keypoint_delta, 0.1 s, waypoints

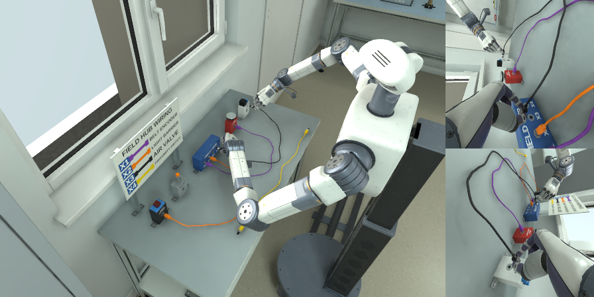R 181 1111 1383, -53 80 30, -50 0 -87, 2, tips 15 35 124, 16 58 125, 6 45 63, -10 42 56, -22 42 51. L -1 1111 1062, -56 76 32, -49 0 -87, 2, tips 15 -34 124, 16 -58 126, 6 -45 63, -10 -42 56, -22 -41 51. Base. Camera 1201, 0 72 69, 100 0 0

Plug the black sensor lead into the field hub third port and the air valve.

R498528501498499496502499503t502516494i503486495m500500500r500499501l501499501 L498529503502500504498500496t502484494i503517494m500500500r500501501l501501501 B500500500
